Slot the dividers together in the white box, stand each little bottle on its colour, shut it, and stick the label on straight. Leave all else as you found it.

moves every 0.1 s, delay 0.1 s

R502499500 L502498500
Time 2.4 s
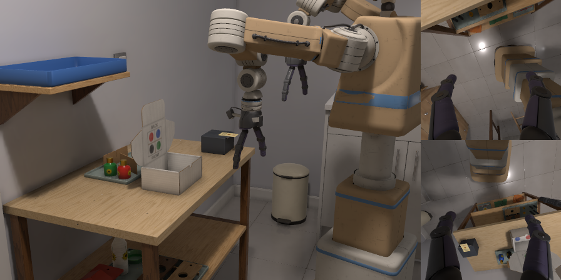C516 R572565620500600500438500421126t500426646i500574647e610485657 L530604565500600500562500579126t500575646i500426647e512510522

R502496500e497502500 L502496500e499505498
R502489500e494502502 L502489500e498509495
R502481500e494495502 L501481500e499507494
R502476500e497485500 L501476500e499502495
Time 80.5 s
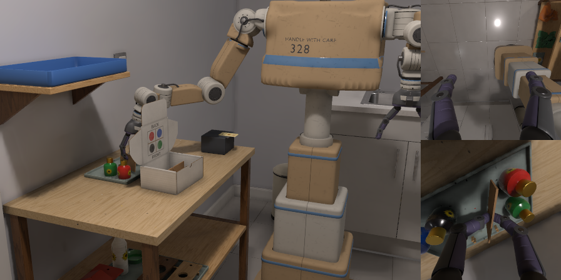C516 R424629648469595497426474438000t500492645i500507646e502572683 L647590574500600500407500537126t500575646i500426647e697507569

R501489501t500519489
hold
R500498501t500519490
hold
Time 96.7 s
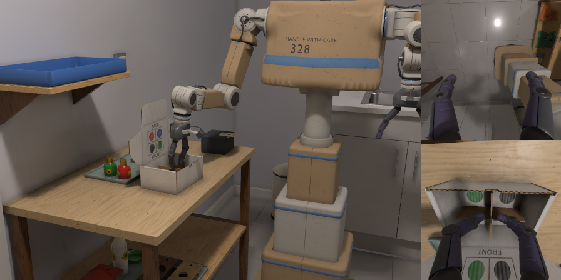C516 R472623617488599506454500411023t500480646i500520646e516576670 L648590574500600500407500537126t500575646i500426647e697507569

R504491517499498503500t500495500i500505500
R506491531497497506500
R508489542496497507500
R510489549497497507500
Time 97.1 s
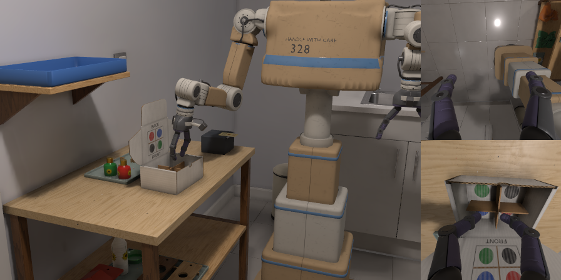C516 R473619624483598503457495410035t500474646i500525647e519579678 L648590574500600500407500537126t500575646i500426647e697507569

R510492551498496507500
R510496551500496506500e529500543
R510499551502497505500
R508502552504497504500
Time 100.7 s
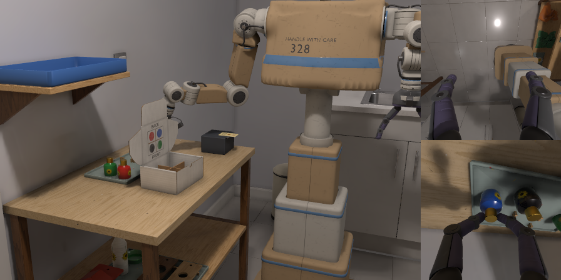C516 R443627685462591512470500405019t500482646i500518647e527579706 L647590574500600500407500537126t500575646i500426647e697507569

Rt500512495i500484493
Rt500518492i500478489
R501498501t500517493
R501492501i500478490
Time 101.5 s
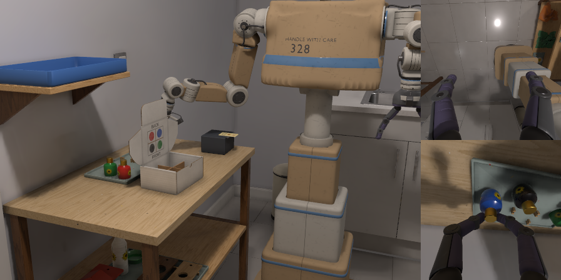C516 R443623685461591512470500405016t500483645i500515646e527579705 L647590574500600500407500537126t500575646i500426647e697507569

R501496501
hold
hold
R507495500502499501500
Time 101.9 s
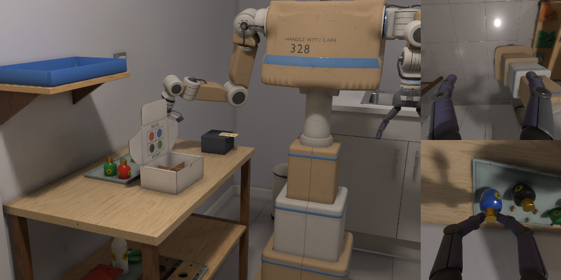C516 R443621685462592512470500405016t500483645i500515646e527579704 L647590574500600500407500537126t500575646i500426647e697507569

R515490500503497502500
R527487500503495503500
R538487499504494503500
R545490497504492501500
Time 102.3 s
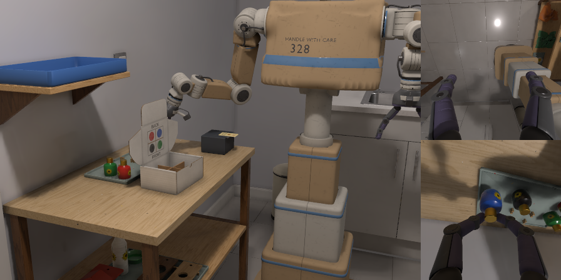C516 R451617684458589514475504403016t500483645i500515646e530578711 L647590574500600500407500537126t500575646i500426647e697507569

R546495495502490499500
R543498487500489497500
R539498478499488496500
R531495469498489495500
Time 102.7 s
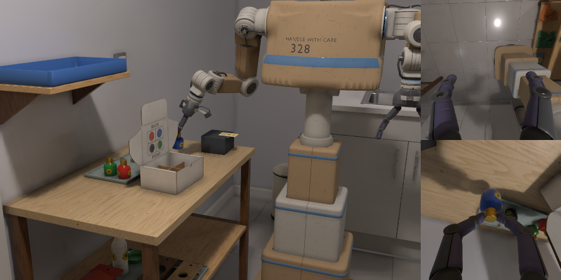C516 R471615680457590510490507401016t500483645i500515646e538572725 L648590574500600500407500537126t500575646i500426647e697507569

R523492462497489495500
R515487456496489496500
R508482456496490498500
R500478458496491500500
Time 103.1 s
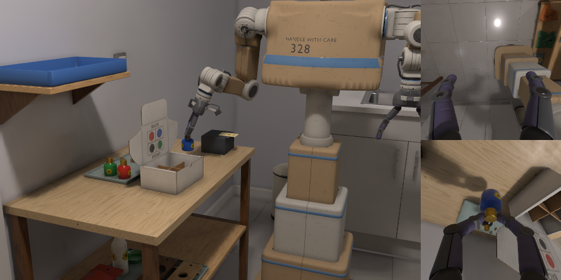C516 R479611662461592500507502400016t500483645i500515646e538575719 L648590574500600500407500537126t500575646i500426647e697507569

R492478461497492501500
R484484462497492501500
R478492462498493501500
R477503467500495501500
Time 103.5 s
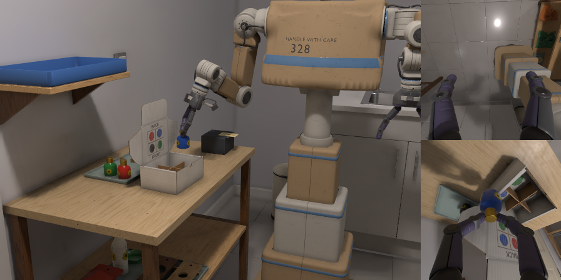C516 R474603644461591491519498402016t500483645i500515646e530580703 L648590574500600500407500537126t500575646i500426647e697507569

R477513471501496500500
R484524480
R491530489
R496533497499499501500
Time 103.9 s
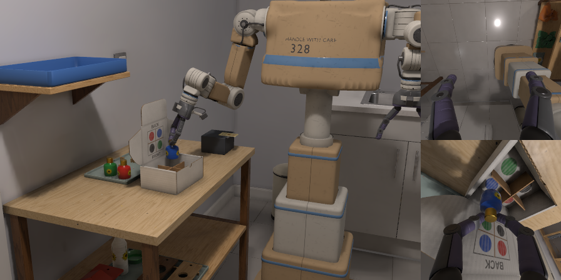C516 R466611632461592491523500403016t500483645i500515646e521580693 L647590574500600500407500537126t500575646i500426647e697507569

R500533501
R501528502
R501522502
R501513502
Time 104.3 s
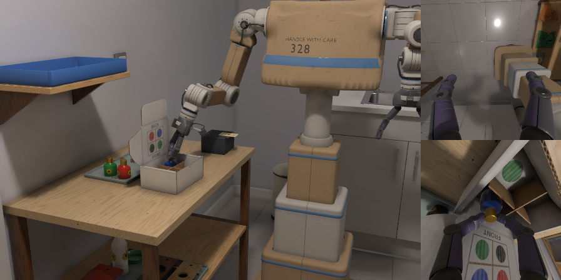C516 R465624632460591490524500403016t500483645i500515646e517578699 L648590574500600500407500537126t500575646i500426647e697507569

R501506501t500512495i500483493
R501501501t500504499i500494498
Rt500499500i500501500
Rt500497500i500503500
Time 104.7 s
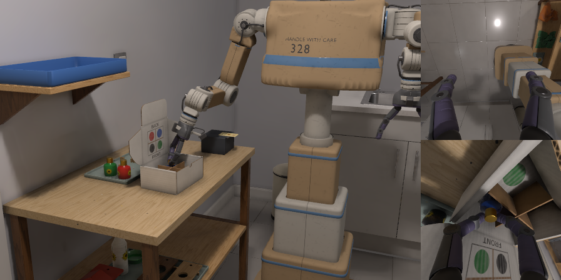C516 R465627632460591490524500403018t500482646i500516646e516577700 L648590574500600500407500537126t500575646i500426647e697507569

Rt500496500i500503500
hold
Rt500499500i500502500
Ri500502500
Rt500499500i500502500
hold
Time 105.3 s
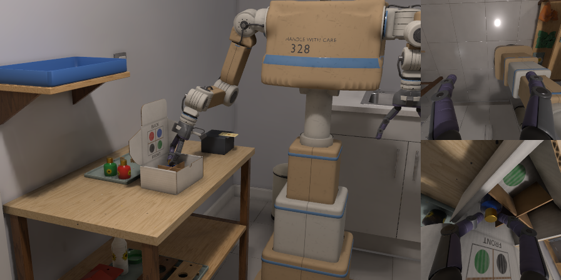C516 R465627632460591490524500403026t500478646i500521646e516577700 L648590574500600500407500537126t500575646i500426647e697507569

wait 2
R500490501
R500480501500501499500
R501474500
R500472500500500500500
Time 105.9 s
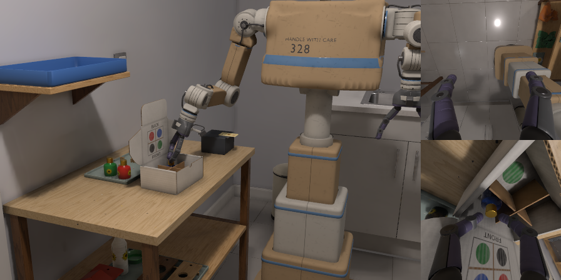C516 R465623632461592490524499403028t500477646i500522646e518578698 L647590574500600500407500537126t500575646i500426647e697507569

R500472501
R501477502t500496500i500504500
R505488507
R510497513501501499500
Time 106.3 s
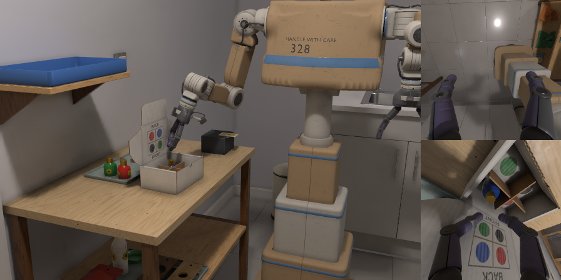C516 R466612632461592489524499403030t500476646i500522646e521579694 L648590574500600500407500537126t500575646i500426647e697507569

R517502523502502499500i500502500
R523504532502502498500
R524505538502502497500
R521505542503502497500
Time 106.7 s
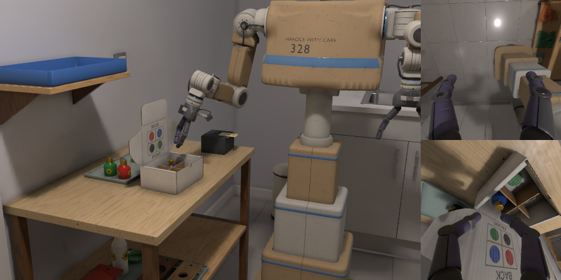C516 R473613641463592492522501402036t500474646i500526647e527580701 L647590574500600500407500537126t500575646i500426647e697507569

R514504545504501498500
R504503546505501498500
R495503547505502499500
R487502546505502500500
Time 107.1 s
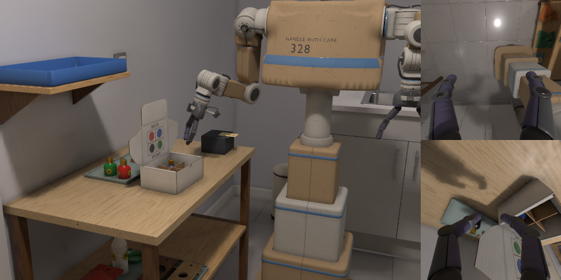C516 R479615660466594498520505402036t500474646i500526647e541578712 L648590574500600500407500537126t500575646i500426647e697507569

R478500540505502501500
R470499533504502501500
R462500521501502501500
R457500508499502501500
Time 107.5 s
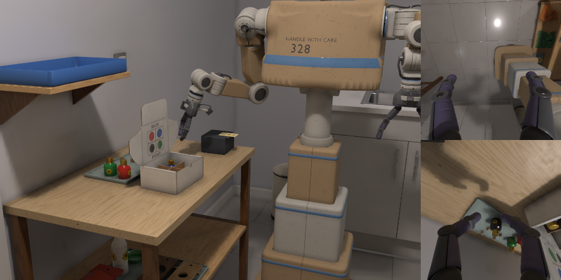C516 R471616678466594504518511402036t500473646i500526647e547578709 L648590574500600500407500537126t500575646i500426647e697507569

R456501494497501501500
R458502483495501501500
R460502476494500501500
R466502474495500502500
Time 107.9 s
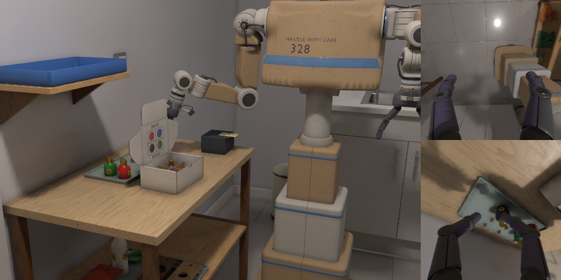C516 R452617676466594500516506401036t500473646i500526647e534581695 L647590574500600500407500537126t500575646i500426647e697507569

R476501479496500502500
R485500486
R493500493
R498499498
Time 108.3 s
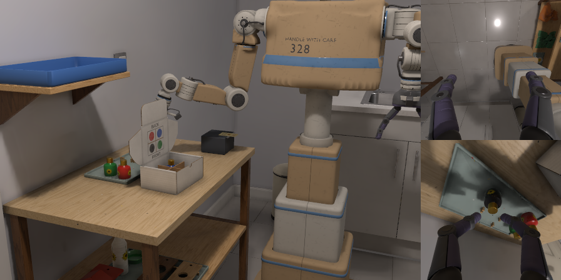C516 R441618667465593495516501401036t500473646i500526647e525580689 L647590574500600500407500537126t500575646i500426647e697507569

R500498500499500500500
hold
hold
R500503500
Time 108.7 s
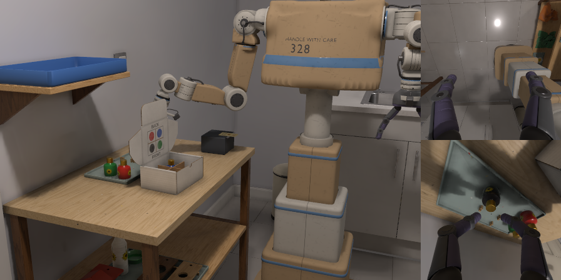C516 R440618666465593494516500401036t500473646i500526647e524580688 L648590574500600500407500537126t500575646i500426647e697507569

R499508500
R499513500
R498515500500500501500
R498514500
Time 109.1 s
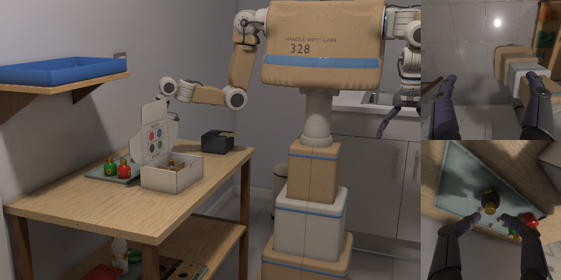C516 R440622666465593494516500401036t500473646i500526647e525580688 L647590574500600500407500537126t500575646i500426647e697507569

R499509501
R500504501
hold
R500499501
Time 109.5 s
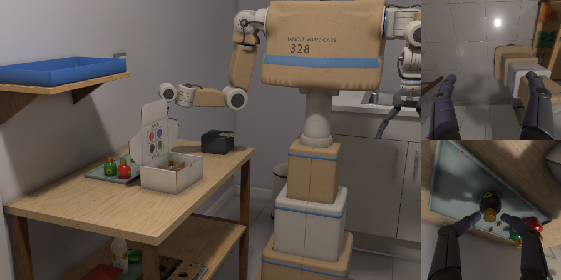C516 R439627666464593494516500401036t500473646i500526647e525580688 L647590574500600500407500537126t500575646i500426647e697507569

Rt500505500i500495500
hold
Rt500504500i500495500
Rt500504500i500495500
Rt500504500i500495500
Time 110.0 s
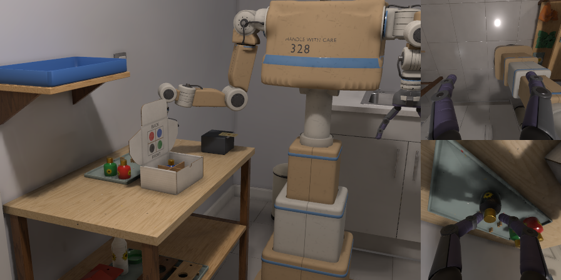C516 R439627666464593495516500401027t500478646i500522647e525580688 L647590574500600500407500537126t500575646i500426647e697507569

Rt500504500i500495500
Rt500505500i500495500
Rt500503499i500496499
Rt500508497i500487495
Rt500514494i500479490
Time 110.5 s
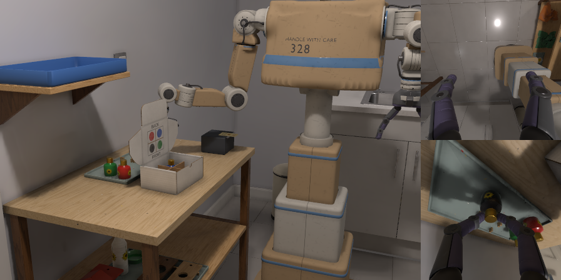C516 R439627666464593495516500401019t500482646i500517647e525580688 L647590574500600500407500537126t500575646i500426647e697507569

R501498501t500516493i500477489
R501493501t500516493i500477489
R501487501i500477490
R500484501
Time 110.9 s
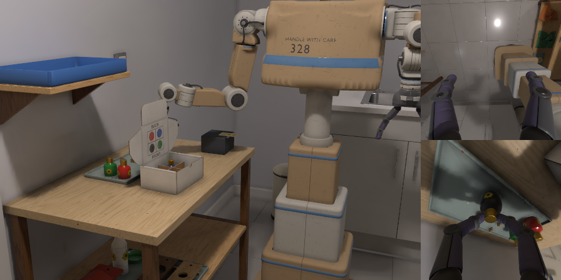C516 R439626666464593495516500401017t500483645i500516646e525580688 L647590574500600500407500537126t500575646i500426647e697507569

R500485501
R500491501
hold
hold
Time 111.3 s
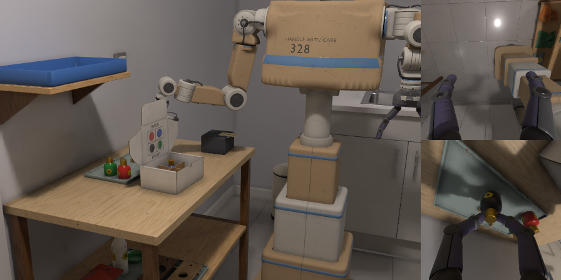C516 R439621666464593495516500401017t500483645i500516646e524580688 L647590574500600500407500537126t500575646i500426647e697507569

hold
R505493505501500501500
R510486510502501502500
R519482517504502502500
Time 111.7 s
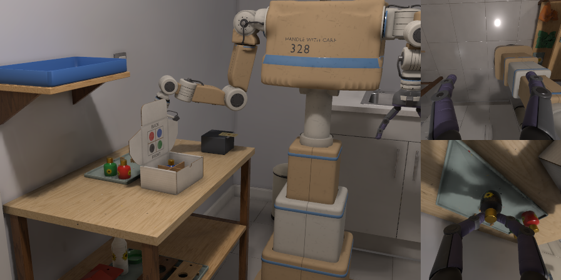C516 R440619667463593496516502401017t500483645i500516646e524580689 L647590574500600500407500537126t500575646i500426647e697507569

R527481523506502502500
R535487527506503502500
R542494526505503500500
R545500518503502498500
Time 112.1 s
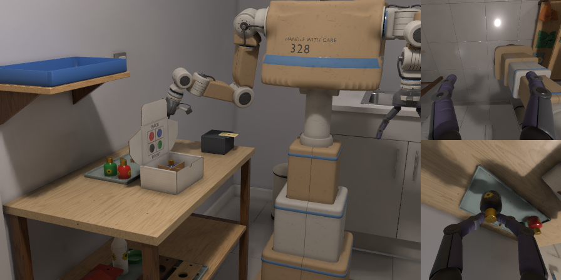C516 R453613677460592505512510401017t500483645i500516646e532580703 L647590574500600500407500537126t500575646i500426647e697507569

R546504507501501497500
R542504490498500496500
R535501475496499496500
R528496464494499497500
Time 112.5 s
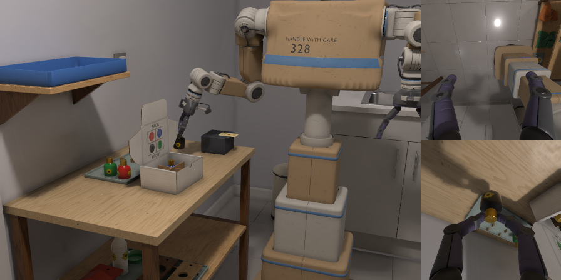C516 R472614677464593505511510401017t500483645i500516646e543576715 L648590574500600500407500537126t500575646i500426647e697507569

R520490457492498498500
R511482455491498499500
R504476456492499500500
R496475457492499502500
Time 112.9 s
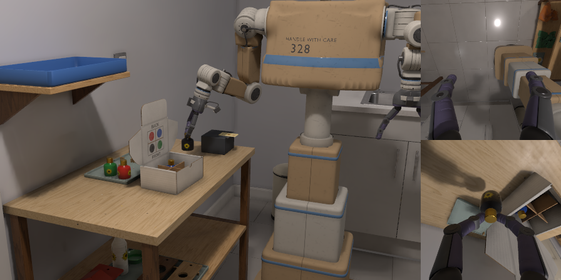C516 R479609658465594494513499401017t500483645i500516646e540577712 L648590574500600500407500537126t500575646i500426647e697507569

R491478457492499504500
R489486456493499503500
R488495453494500502500
R489503451497501500500
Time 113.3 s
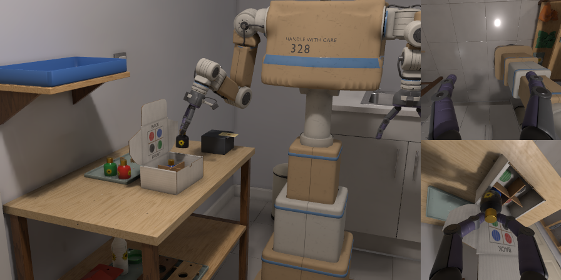C516 R475601637461591485514489402017t500483645i500516646e529580700 L648590574500600500407500537126t500575646i500426647e697507569

R492507451501502498500
R495508452505503497500
R498510454507504497500
R500517465506504498500
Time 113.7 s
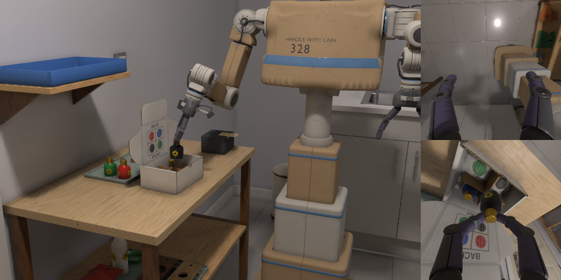C516 R472605615463592490510494401017t500483645i500516646e515578683 L647590574500600500407500537126t500575646i500426647e697507569

R501525478504503498500
R501531491502502499500
R501534499
R500531502
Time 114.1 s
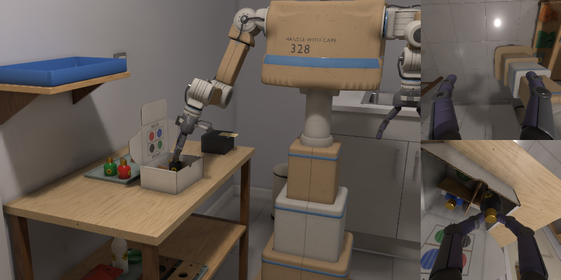C516 R472617607464593498505500400016t500483645i500516646e509574673 L648590574500600500407500537126t500575646i500426647e697507569

R500524502
R501515501
R501507501t500512495i500482493
R501502501t500504499i500494498
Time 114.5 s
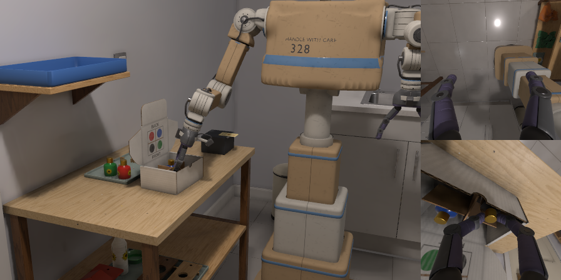C516 R472627607464593498505500400017t500483645i500516646e508574674 L648590574500600500407500537126t500575646i500426647e697507569

Rt500499500i500501500
Rt500497500i500503500
R500498501t500497500i500503500
hold
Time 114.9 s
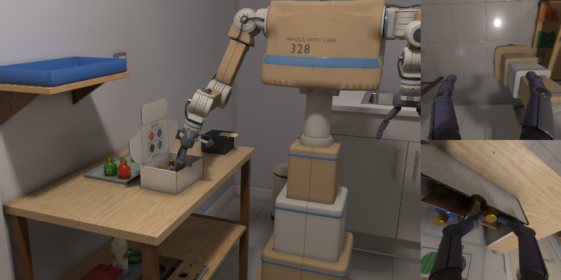C516 R472627607464593497505499400022t500480646i500519646e508574675 L648590574500600500407500537126t500575646i500426647e697507569

Ri500502500
Rt500499500i500502500
Rt500499500
Rt500499500
hold
Ri500501500
hold
R500497501
R500490501i500501500
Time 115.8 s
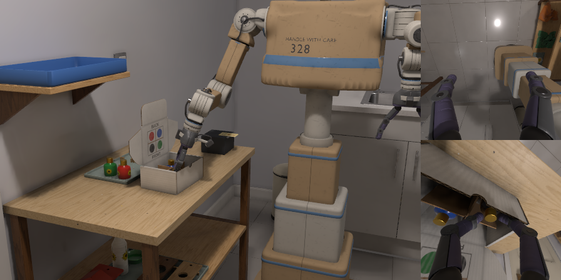C516 R472627607464593497505499400027t500478646i500521646e508574675 L648590574500600500407500537126t500575646i500426647e697507569

R499481501501500499500
R499474501
R500472501
R500474501
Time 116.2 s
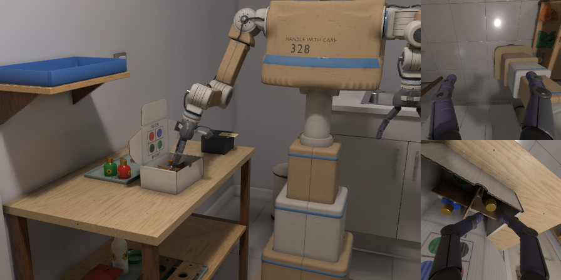C516 R471620607465594498505500400028t500478646i500522646e509574673 L648590574500600500407500537126t500575646i500426647e697507569

R500477502t500495500i500504500
R502486509500499500500
R503496518500498500500t500497500
R505502530500496500500
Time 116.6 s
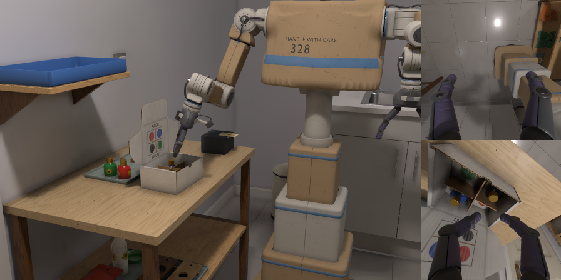C516 R472611609465594497507500400035t500474646i500525646e510575672 L648590574500600500407500537126t500575646i500426647e697507569

R507503541500494500500
R508503547501493499500
R508503549501494499500
R508503550502494500500
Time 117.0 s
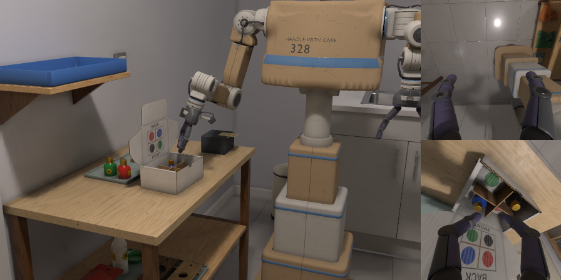C516 R475613627466594494516500401036t500474646i500526647e518579687 L648590574500600500407500537126t500575646i500426647e697507569

R508503551504494501500
R506502549504495502500
R504501549505496502500
R499501550506495504500
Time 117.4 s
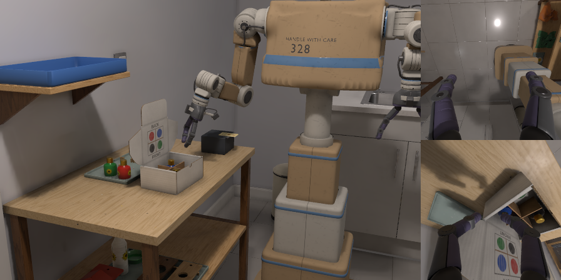C516 R478614649465594496524504403036t500474646i500526647e531579705 L648590574500600500407500537126t500575646i500426647e697507569

R494500549506494505500
R487498547507494506500
R480497542507494507500
R471495535507494509500
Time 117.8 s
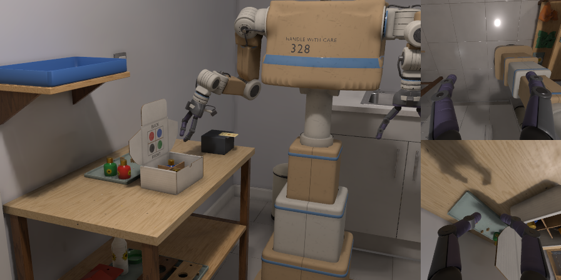C516 R474614670458591501532516407036t500474646i500526647e540575719 L648590574500600500407500537126t500575646i500426647e697507569

R465494525506494509500
R459493513504494507500
R456493501502494505500
R457495487500493502500
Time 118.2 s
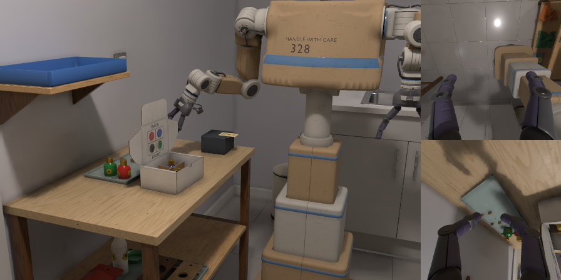C516 R458612679448586503539526412036t500474646i500526647e539574722 L648590574500600500407500537126t500575646i500426647e697507569

R459497478499492500500
R462500470497491498500
R467502465496491497500
R472504461495490496500
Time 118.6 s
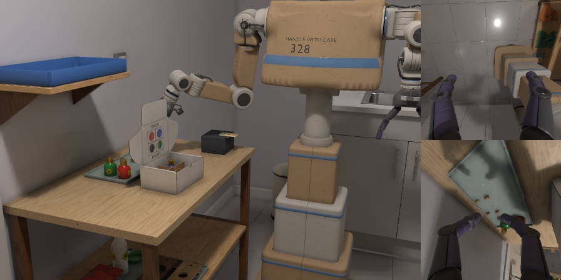C516 R441612667450586494550523417036t500474646i500526647e531581698 L647590574500600500407500537126t500575646i500426647e697507569

R475505459494489496500
R480506457492489496500
R482506455491488496500
R485507456492488496500
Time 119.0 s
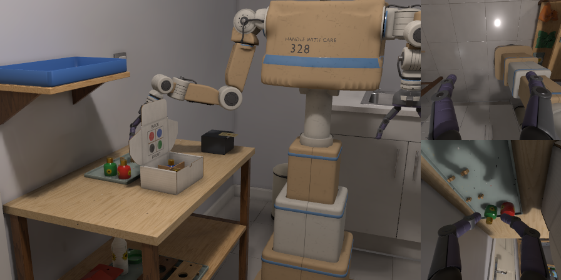C516 R430616648458588478565511425036t500474646i500526647e519579679 L647590574500600500407500537126t500575646i500426647e697507569

R487506461493489497500
R491504471494491498500
R495502481495494498500
R498500491
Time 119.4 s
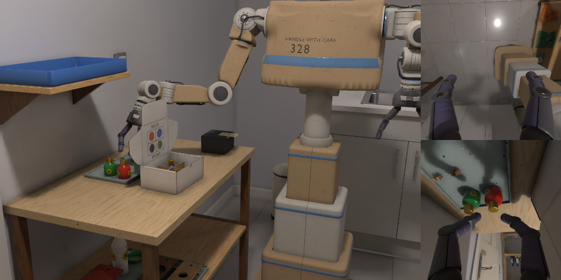C516 R425619633467587464576501435036t500474646i500526647e510573669 L647590574500600500407500537126t500575646i500426647e697507569

hold
hold
hold
R501503501
R500508500
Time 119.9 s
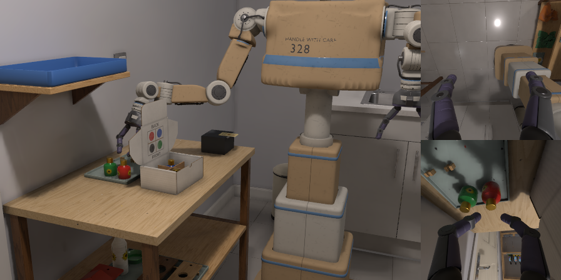C516 R425619631468587462576500435036t500474646i500526647e508572668 L647590574500600500407500537126t500575646i500426647e697507569

R499512499
R499514498
R500513499
R500509500
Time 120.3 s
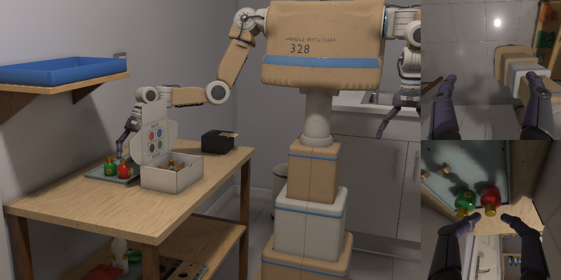C516 R424624630468587462576500435036t500474646i500526647e507573670 L647590574500600500407500537126t500575646i500426647e697507569

R500504500500500501500
hold
hold
Rt500505500i500495500
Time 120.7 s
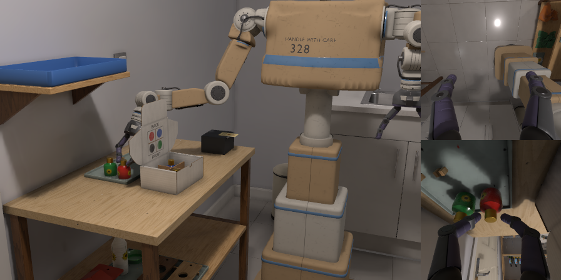C516 R424627630467587462576500435036t500474646i500526647e507573671 L647590574500600500407500537126t500575646i500426647e697507569

hold
Rt500505500i500495500
Rt500505500i500495500
Rt500505500i500495500
